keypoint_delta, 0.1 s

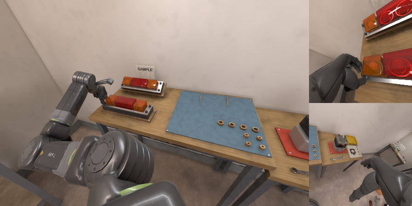R 395 147 2, 0 100 0, 93 0 36, 96, tips 15 -12 123, 21 106 124, 4 106 125, -13 107 122, -28 104 102. L -333 425 603, -4 100 0, 15 1 -99, 23, tips 15 -27 125, 24 -68 125, 6 -64 125, -10 -42 63, -21 -39 58. Base. Head 69 36. Camera 484, -4 61 79, 100 7 0

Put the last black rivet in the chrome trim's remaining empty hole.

R500500500500500500500500500 L496489503506501504507501495t500498500i500503500m500500500r501500501l500500501 B500500500
